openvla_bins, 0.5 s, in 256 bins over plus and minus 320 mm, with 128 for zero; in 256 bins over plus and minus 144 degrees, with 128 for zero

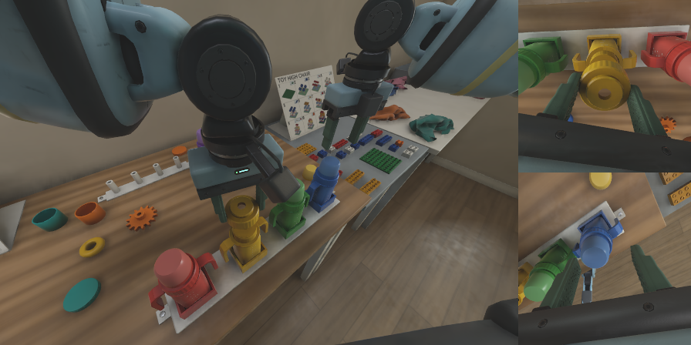R 188 -74 400, 2 72 69, 96 -21 20, 62. L -29 60 293, -1 73 69, -93 25 -27, 57. Base. Head -7 43. Camera 1286, 0 -73 -68

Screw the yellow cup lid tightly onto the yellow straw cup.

128 128 128 128 128 128 144 128 132 131 128 128 128 124 128 128 128 128 128
